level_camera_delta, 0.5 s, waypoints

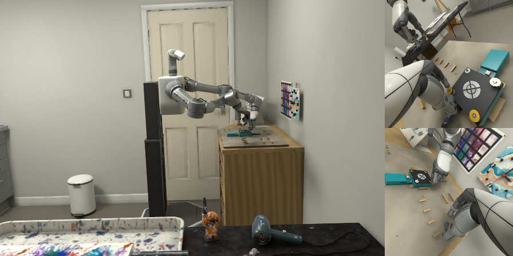R 334 413 2233, 0 100 0, 83 0 56, 6, tips 17 35 122, 18 67 124, 7 47 80, -10 44 71. L 426 493 2445, 1 100 2, 41 -2 91, 10, tips 17 -32 122, 18 -69 123, 6 -47 80, -11 -43 71. Base. Camera 1437, -1 18 98, 100 4 0

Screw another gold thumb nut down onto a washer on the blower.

R500500500500500500499t500500500i500500500m500500500r500500499 L496501502497401499501t500500500i500500500m500500500r500500500 B500500500
